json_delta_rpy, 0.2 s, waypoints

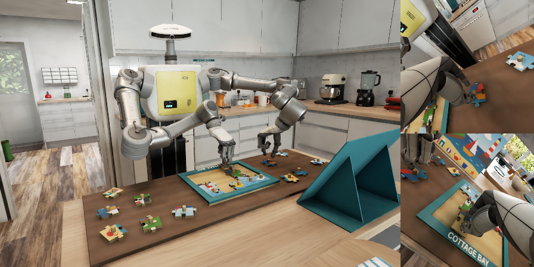R 473 60 57, 0 -2 -100, 99 12 -1, 0, tips 17 39 135, 17 63 136, 7 47 73, -10 45 64. L 512 262 65, 0 0 -100, 96 29 0, 10, tips 15 -32 134, 17 -69 136, 7 -47 80, -11 -44 71. Base. Camera 1256 -472 412, -86 45 -24, 47 88 -3

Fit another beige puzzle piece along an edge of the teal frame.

{"right": {"position": {"x": 0.5, "y": -0.7, "z": 1.0}, "rotation": {"roll": -0.2, "pitch": 0.0, "yaw": 0.5}, "thumb": {"thumb_x": 0.8, "thumb_y": 5.4, "thumb_z": -1.5}, "index": {"index_x": 1.0, "index_y": -5.9, "index_z": -1.3}, "middle": {"middle_x": -0.6, "middle_y": -0.2, "middle_z": 0.7}, "ring": {"ring_x": 0.0, "ring_y": 0.0, "ring_z": -0.1}}, "left": {"position": {"x": 0.0, "y": 0.0, "z": -10.0}, "rotation": {"roll": 0.0, "pitch": -0.4, "yaw": 0.5}, "grip": 0.11, "thumb": {"thumb_x": -0.6, "thumb_y": 0.3, "thumb_z": 0.1}, "index": {"index_x": -0.1, "index_y": 0.3, "index_z": 0.0}, "middle": {"middle_x": -0.1, "middle_y": -0.1, "middle_z": 0.2}, "ring": {"ring_x": 0.0, "ring_y": -0.2, "ring_z": -0.3}}, "base": {"forward": 0.0, "left": 0.1, "turn_left": 0.0}}
